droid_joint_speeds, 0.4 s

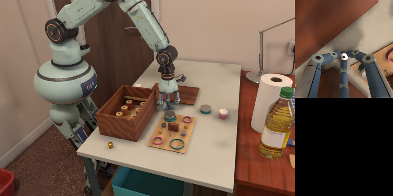R joints 5 49 92 2 33 62, 535 -45 818, 1 1 -100, 38 -93 0, 17, tips 0 -17 147, 14 8 148, -14 8 148. Torso joints 303. Base. Camera 794 -931 1426, -33 79 -52, 94 34 -7

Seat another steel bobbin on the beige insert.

[0.05, -0.08, -0.05, 0.00, 0.14, 0.06, 1.00, 0.000, 0.034, -0.016, -0.040, -0.022, -0.026, 0.041, -0.022, -0.027, 0.000, 0.000, 0.000, 0.000]
